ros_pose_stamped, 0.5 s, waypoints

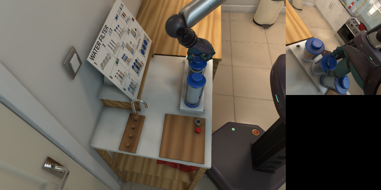R 431 -99 221, 0 0 -100, -92 -40 0, 54, tips 15 12 124, 24 81 125, 6 82 125, -10 41 64, -22 40 58. Base. Camera 484 546 868, 19 -54 -82, -98 -20 -9
pose: {position: {x: 0.4308, y: -0.0989, z: 0.2213}, orientation: {x: 0.836, y: -0.549, z: -0.002, w: 0.000}}
gripper: {position: 0.0545}
thumb: {thumb_x: 0.0153, thumb_y: 0.0121, thumb_z: 0.1244}
index: {index_x: 0.0236, index_y: 0.0813, index_z: 0.1254}
middle: {middle_x: 0.0062, middle_y: 0.0819, middle_z: 0.1250}
ring: {ring_x: -0.0103, ring_y: 0.0411, ring_z: 0.0635}
little: {little_x: -0.0221, little_y: 0.0398, little_z: 0.0576}
base: {forward: 0.0000, left: 0.0000, turn_left: 0.000}

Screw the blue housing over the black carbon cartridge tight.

pose: {position: {x: 0.4311, y: -0.0986, z: 0.2218}, orientation: {x: 1.000, y: -0.029, z: -0.002, w: 0.000}}
gripper: {position: 0.0543}
thumb: {thumb_x: 0.0154, thumb_y: 0.0122, thumb_z: 0.1244}
index: {index_x: 0.0236, index_y: 0.0812, index_z: 0.1254}
middle: {middle_x: 0.0061, middle_y: 0.0821, middle_z: 0.1249}
ring: {ring_x: -0.0103, ring_y: 0.0400, ring_z: 0.0657}
little: {little_x: -0.0208, little_y: 0.0386, little_z: 0.0589}
base: {forward: -0.0001, left: -0.0001, turn_left: 0.000}
